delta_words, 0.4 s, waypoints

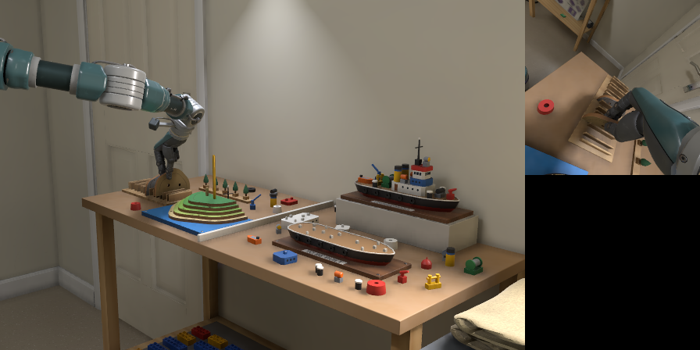R -283 399 1834, 3 100 1, -67 1 74, 1, tips 15 37 124, 24 53 126, 6 53 125, -10 40 60, -21 40 54. Base. Camera 1279, 0 21 98, 100 0 0

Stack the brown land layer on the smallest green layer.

R right 17 up 72 near 37 ccw 7 tipright 10 close 1t509551464i491471484m498477485r500501497l500500498 B500500500
